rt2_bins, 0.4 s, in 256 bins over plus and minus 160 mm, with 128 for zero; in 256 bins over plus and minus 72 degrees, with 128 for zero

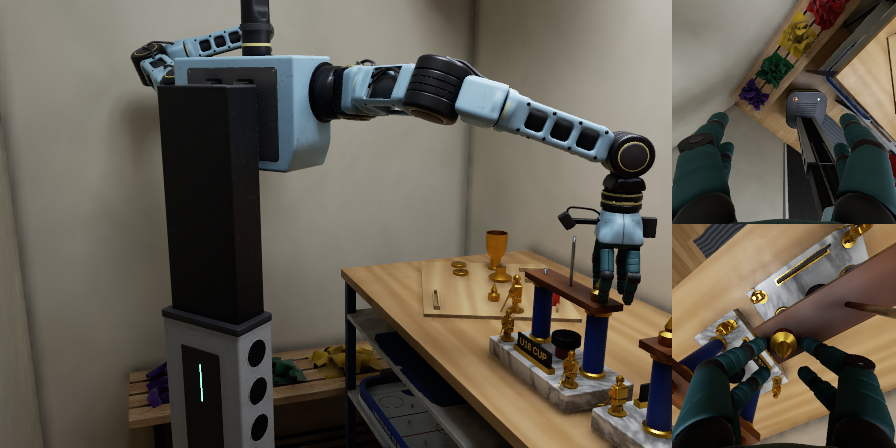R 28 -740 187, 0 0 -100, 95 31 0, 34, tips 18 -25 131, 19 25 131, -19 23 131, -19 -23 130. L 368 240 420, 0 0 -100, 0 -100 0, 112, tips 19 66 131, 19 -66 131, -19 -66 131, -19 66 131. Base. Camera -1031 -885 534, 82 52 -23, 54 -84 -1

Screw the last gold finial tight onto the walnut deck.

0 153 132 169 128 128 166 196 128 131 128 128 125 128 128 124 128 128 131 128 128 128 128 128 128 128 0 128 128 128 128 128 128 128 128 128 128 128 128 128 128 128
